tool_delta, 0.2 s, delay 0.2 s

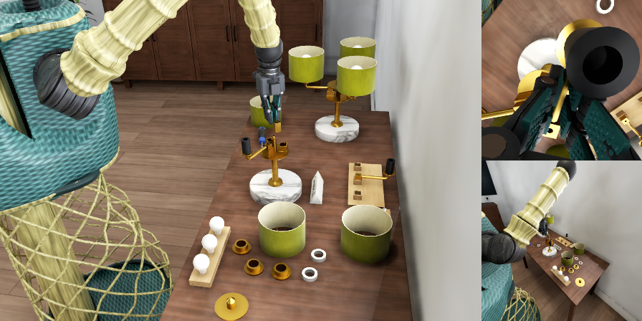R 53 677 1332, 0 100 -1, 95 0 30, 9. Base. Camera 937, -4 53 84, 100 7 0

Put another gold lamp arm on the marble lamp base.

R517483519499501500491 B500500500
